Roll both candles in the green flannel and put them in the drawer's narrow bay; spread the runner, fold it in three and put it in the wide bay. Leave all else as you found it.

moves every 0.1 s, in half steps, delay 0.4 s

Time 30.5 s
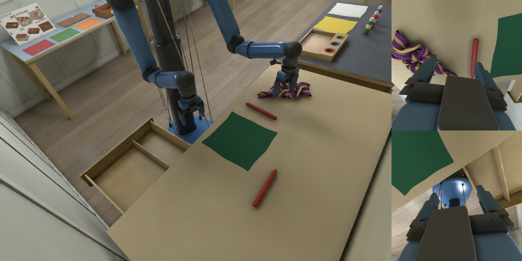C547 R470691444500600500412500452094e419656500 L587691477500600500412500452094e532647534

hold
B501500502
B505498508
B511497517
B517495526
B522494533
B525493539
B529492545
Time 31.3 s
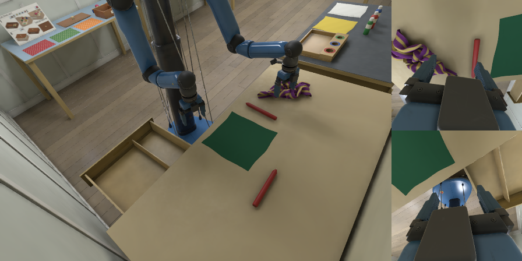C547 R472691443500600500413500450094e420656499 L588691479500600500413500450094e533647534

B532491550
B534491553
B534491554
B535491555
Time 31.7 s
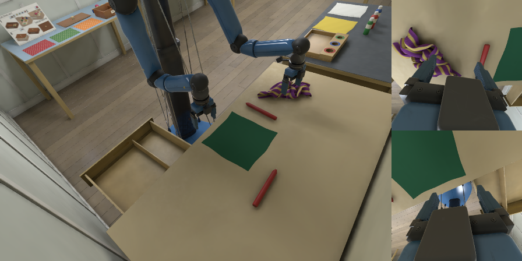C547 R487692436500600500419500441094e428656488 L598691484500600500419500441094e537647534

B534491554
B533492552
B531492548
B528493544
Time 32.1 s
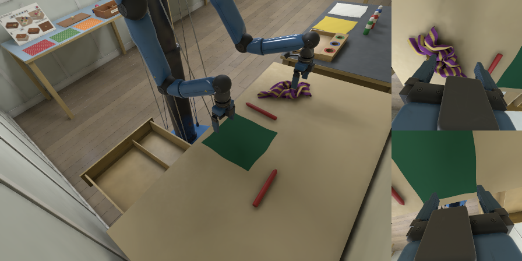C547 R513692429500600500431500427094e447656468 L614691497500600500431500427094e545647534

B524493538
B519494531
B514496523
B509498515
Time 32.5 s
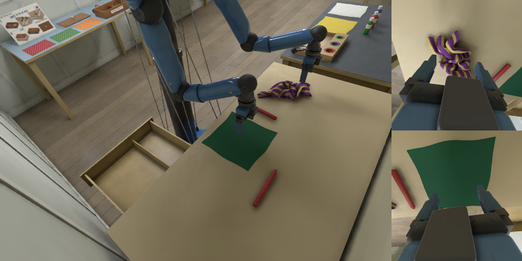C547 R536692427500600500443500418094e464656455 L625691509500600500443500418094e551647535

B505499507
hold
L498498501
hold
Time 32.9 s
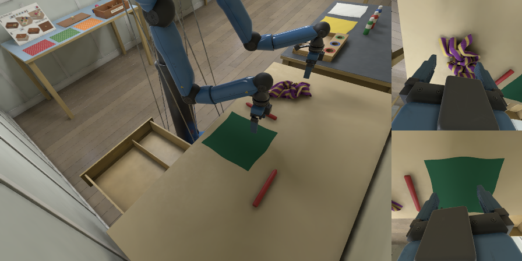C547 R546692427500600500449500414094e472656451 L630691515500600500449500414094e554647536

hold
hold
hold
hold
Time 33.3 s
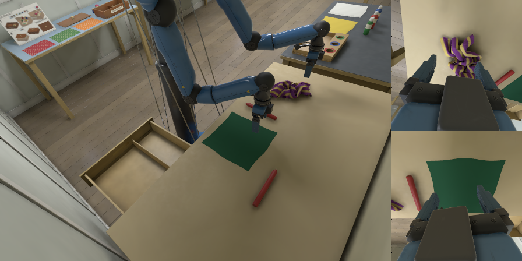C547 R547692428500600500450500414094e474656450 L630691516500600500450500414094e554647537

hold
R495502478500486500497 L477502493500502500497
R492506453500470500491 L452506484500506500491
R488508429500456500500 L426510476500510500500
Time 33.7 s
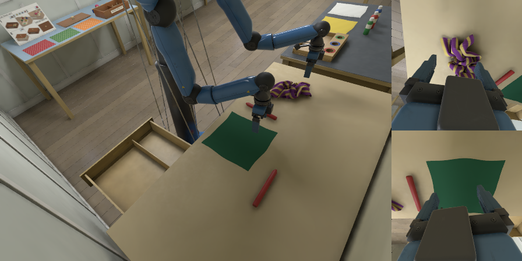C547 R547692427500600500450500414094e474656450 L630691516500600500450500414094e554647537

R485510411500444500484 L408512469500510500490
R482512399500438500500 L397516465500512500500
R484512394500436500494 L392516464500512500493
R483514392498436501500 L391516465501512502500
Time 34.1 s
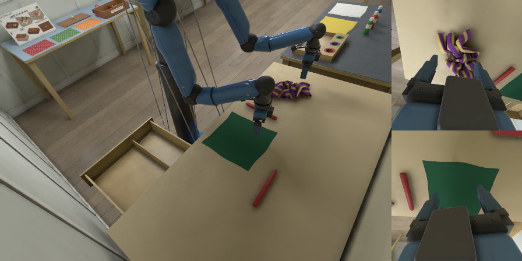C547 R546693421500600500463500407092e474656449 L623692514500600500447500415085e550649537

R484514394497438499496 L393516466501512502496
R486512408497448499500 L408514469498510501500
R488510424498458501496 L423512475498508501496
R490510432498464501500 L433512477499508503500
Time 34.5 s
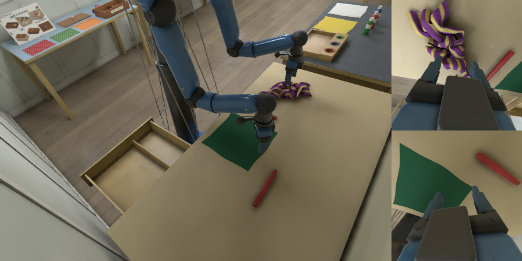C547 R542696395500600501515501401072e479654440 L597696505501600500439501421071e528656540

R491512430499466498494 L433514477501508502494
R489520420500462500500 L420520472500508500500
R486526408498458501495 L408528469498508501495
R486534408497462499500 L406536469498506501500
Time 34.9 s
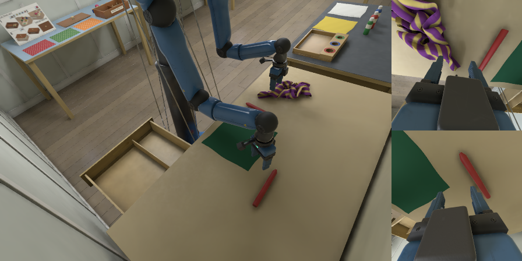C547 R539699377500600500548500412064e482652432 L579698499500600500433500426063e516658545

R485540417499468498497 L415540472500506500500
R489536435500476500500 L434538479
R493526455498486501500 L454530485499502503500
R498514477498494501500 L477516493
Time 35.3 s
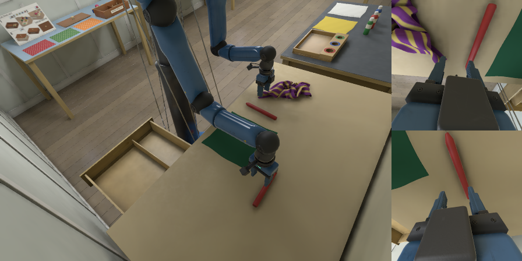C547 R537703361500600500569500428053e485648423 L563703493500600500429500429052e510658550

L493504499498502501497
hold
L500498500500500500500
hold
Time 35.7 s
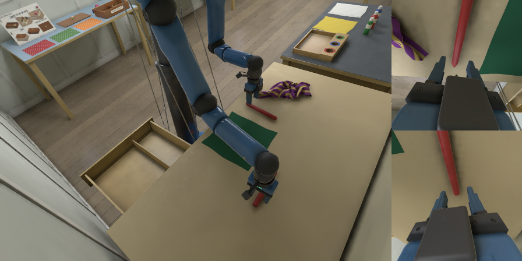C547 R535711348500600501579501439050e488642413 L550710489500600500428500431052e507657556

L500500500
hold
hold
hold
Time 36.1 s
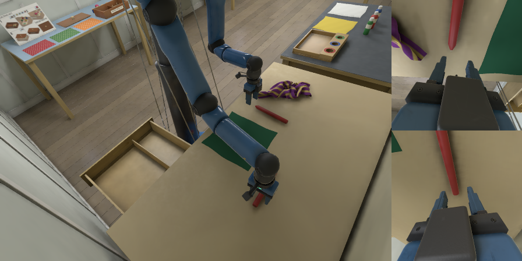C547 R535711348500600500579500439050e489641412 L550710489500600500427500431049e507657557

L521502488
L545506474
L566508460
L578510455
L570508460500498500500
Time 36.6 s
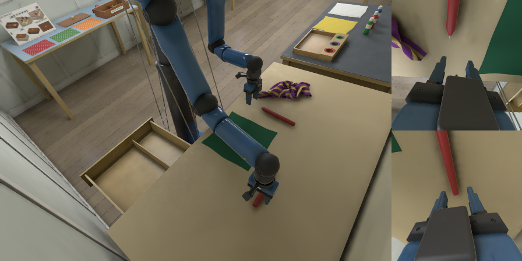C547 R535711348500600500579500439050e489641412 L550711489500600500427500431049e507657557

L551504473
L527502486
hold
hold
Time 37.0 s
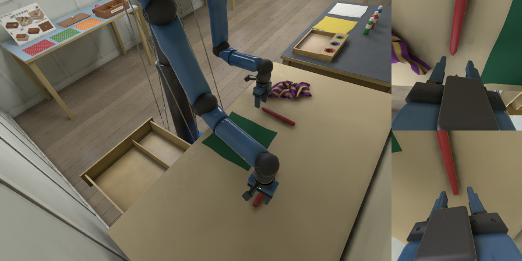C547 R535711348500600500579500439050e489641412 L563713481500600500427500431049e515658545

hold
R500522509 L498510501
R499544518 L496524502500502500500
R498552516 L495536502
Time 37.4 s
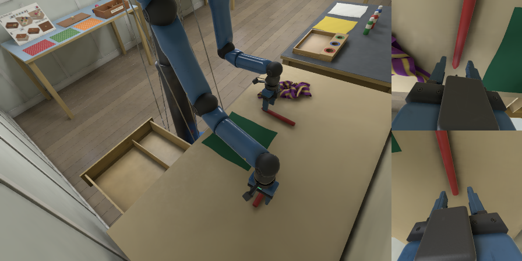C547 R535711348500600500579500439050e489641412 L570713478500600500428500431049e519657539

R498548505 L496544502
R498538501 L498540501
R500528500 L500528500
R500514500 L500514500
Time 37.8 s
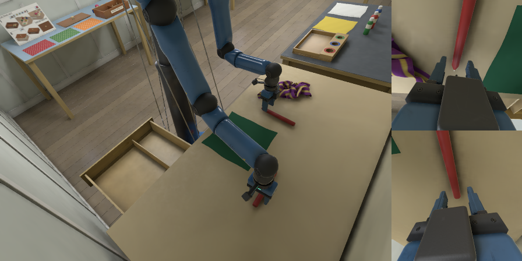C547 R535717350500600500579501439050e489642413 L569717478500600500427500431049e519657540

hold
R500510500
hold
R500508500500500500464 L500508500500500500463
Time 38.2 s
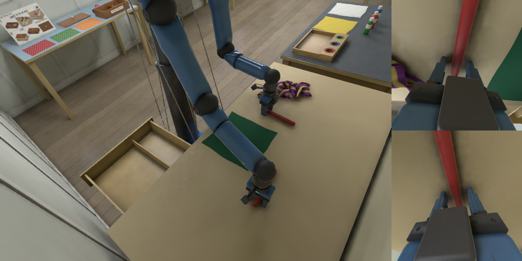C547 R534723350500600500579500439050e490640411 L569723478500600500427500431049e519657540

R498504501 L500504500
R498500501 L502500499
R500498500 L502498499
hold
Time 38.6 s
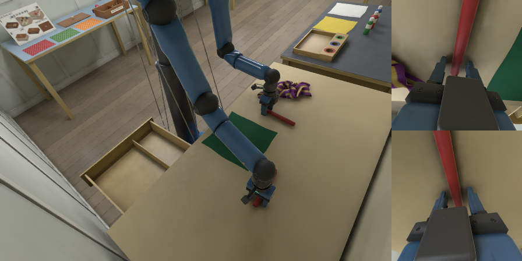C547 R535723350500600500579500439050e490640411 L569723478500600500427500431049e519657540

hold
hold
hold
R500498500 L500498500
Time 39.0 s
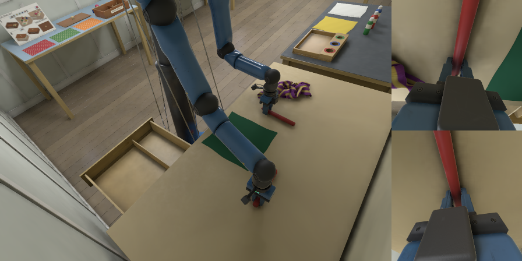C547 R534723350500600500579500439023e489641412 L569723478500600500427500431023e519657540

hold
hold
L498498501
R500492500 L498492501
R500486500e500488500 L500486500e500488500
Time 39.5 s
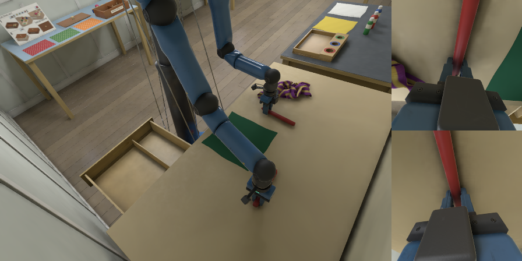C547 R534723350500600500579500439022e489641412 L569723478500600500427500431022e519657540

R501486502e500484500 L500488500e502484499
Re500490500 L500494500
hold
hold
hold
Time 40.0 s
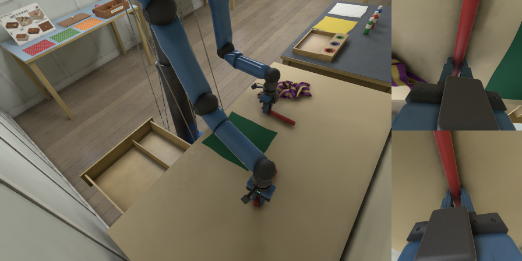C547 R535721350500600500579500439022e489639412 L569721478500600500427500431022e519655540

R498476501 L500476500
R498452501 L500452500
R500434511 L498436501500504500500
R504428524 L497430497500508500500
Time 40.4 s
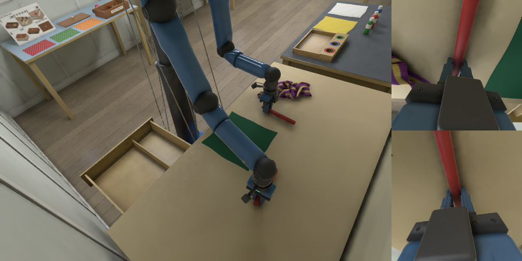C547 R535721350500600500579500439022e489639412 L569721478500600500427500431022e519655540

R510438533500498500500 L496438495500512500500
R511456541 L497454493500518500500
R516470556502498499500 L494468487500534500500
R522476569502496499500 L493476484500548500500
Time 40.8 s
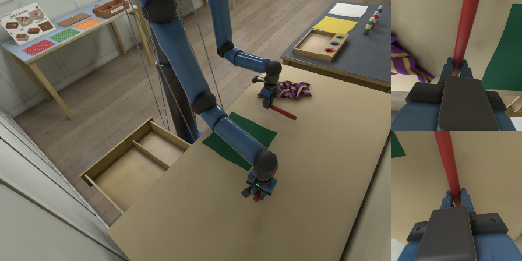C547 R535710352500600500579500439022e488641415 L569710478500600500426500433022e519655540

R521486574 L492488486500556500500
R521496574500496500500 L493496488500558500500
R521500574500494500500 L492498486500558500500
R521500572502494499500 L494498485500558500500
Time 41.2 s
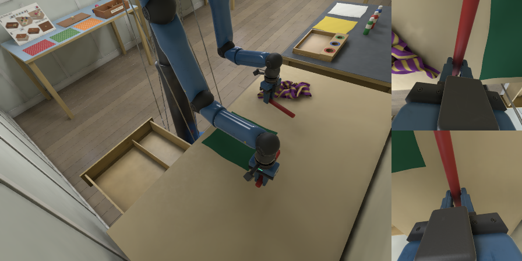C547 R539700364500600500581500441022e485646424 L568700475500600500411500454022e520655538

R520500570502494499500 L494500485500558500500
R519500568 L492500486500556500500
R518498562500496500500 L493498488498548501500
R517498558 L493498490498540501500
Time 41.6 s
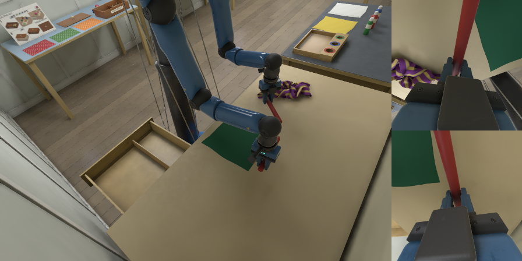C547 R543700379500600499583499443022e484649431 L566700472500600500400500491022e521655537

R520500570502498499500 L493500488500538500500
R525500587502496499500 L493500484500538500500
R527498595 L491498480500526500500
R526498593 L489496481497512499500
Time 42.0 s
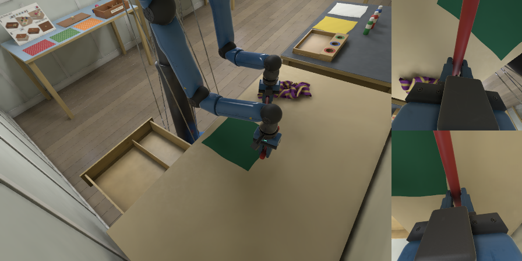C547 R547700394500600499584499446022e481652439 L565700469500600500406500534022e521655535

R522498575 L492498486
R517498554 L494498492500502500500
R508500527 L498498495
R501500508
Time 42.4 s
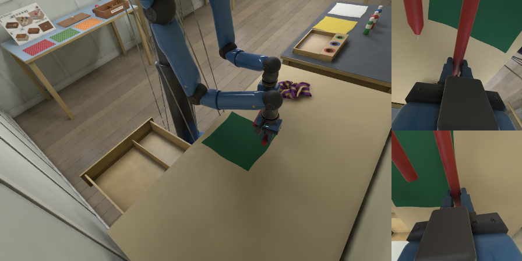C547 R553700414500600499585499448022e480653446 L563700465500600500414500552022e522654533

hold
hold
B499500499
B491497490
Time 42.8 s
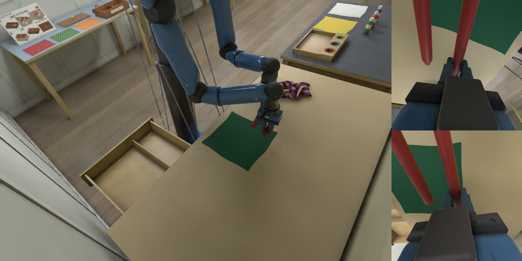C547 R555700422500600500585500448022e480653447 L562700464500600500415500553022e522654532

B477493475
B462489461
B455487455
L484492503 B456487456
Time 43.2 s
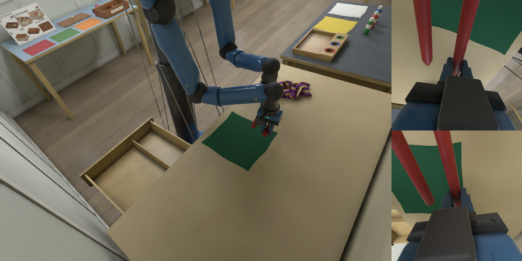C547 R554700421500600500585500447022e478653447 L561700463500600500416500553022e521654532

B466490465
B482495481
hold
hold
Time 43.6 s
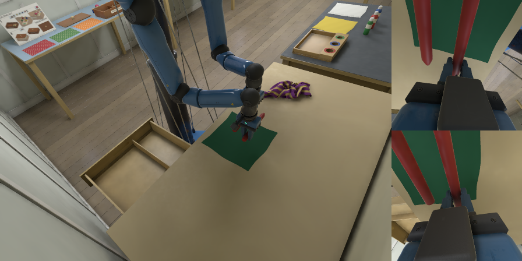C547 R522699416501600500577499437022e452653452 L535699457501600500423500564022e505654530

hold
hold
hold
hold
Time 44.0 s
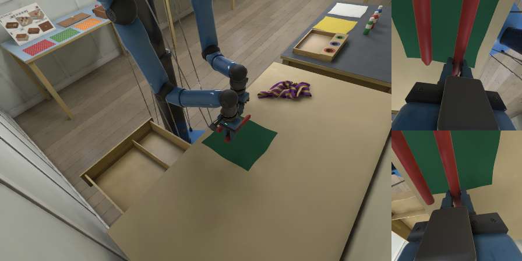C547 R515700416501600500575499434022e445653453 L529700456500600500425500566022e501654530

hold
hold
R508502499501500502500
R504502498500500500500 B500500500
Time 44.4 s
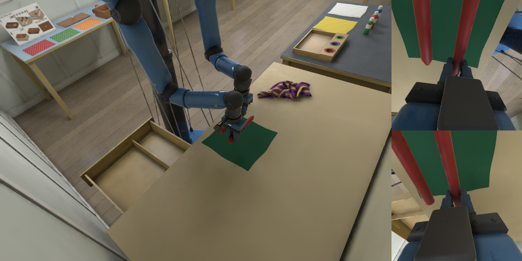C547 R515699415501600500575499434022e446653453 L529699456501600500425500566022e501654530

R498510505 L499510498
R496526515 L498526495
R498548525500500500500 L499548492
R504568529 L503568488
